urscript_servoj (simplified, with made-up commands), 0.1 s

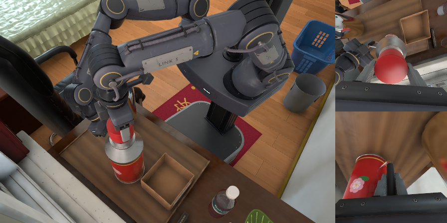R joints 5 77 36 53 -27 73 -98, 568 13 111, -29 44 -85, -84 -54 0, 17. L joints -20 48 -6 54 -15 84 8, 596 102 329, 0 0 -100, 18 98 0, 69. Torso joints 551. Base. Camera 724 427 889, -38 -42 -82, -78 62 5
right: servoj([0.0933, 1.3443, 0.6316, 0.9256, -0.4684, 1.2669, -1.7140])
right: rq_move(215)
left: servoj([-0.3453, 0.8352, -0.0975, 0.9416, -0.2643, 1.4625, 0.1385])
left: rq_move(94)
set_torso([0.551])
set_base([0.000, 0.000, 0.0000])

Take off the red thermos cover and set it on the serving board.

right: rq_move(238)
left: servoj([-0.3634, 0.7595, -0.1080, 0.9741, -0.2606, 1.5075, 0.1750])
left: rq_move(107)
set_base([0.000, 0.000, -0.0004])
